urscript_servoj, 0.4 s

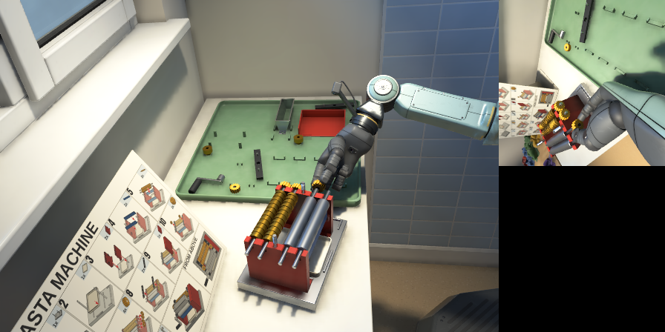R joints -29 0 100 54 -80 74, 357 419 112, -51 86 -2, 41 23 -88, 8, tips 20 36 148, 21 74 150, 8 54 76, -13 51 67. Torso joints 689. Base. Camera -211 913 720, 70 -40 -59, -56 -82 -11
servoj([-0.5121, -0.0067, 1.7451, 0.9388, -1.3999, 1.2936])
rq_move(236)
set_thumb([0.020, 0.036, 0.148])
set_index([0.021, 0.074, 0.150])
set_middle([0.008, 0.054, 0.076])
set_ring([-0.013, 0.051, 0.067])
set_torso([0.689])
set_base([0.000, 0.000, 0.0000])

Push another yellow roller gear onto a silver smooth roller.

servoj([-0.5321, -0.0016, 1.7380, 0.9356, -1.3881, 1.2995])
rq_move(255)
set_thumb([0.022, 0.053, 0.143])
set_index([0.024, 0.058, 0.145])
